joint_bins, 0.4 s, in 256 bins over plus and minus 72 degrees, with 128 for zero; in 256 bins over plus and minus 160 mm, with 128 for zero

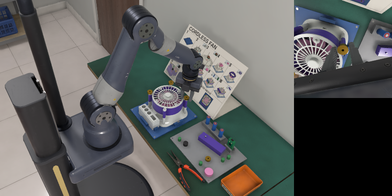R joints 5 35 95 1 51 143, 482 -35 123, 0 1 -100, 53 -85 -1, 30. Torso joints 468. Base. Camera -215 -755 1128, 38 58 -72, 84 -55 1

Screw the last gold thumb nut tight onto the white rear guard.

128 127 127 128 130 128 70 128 128 128 128
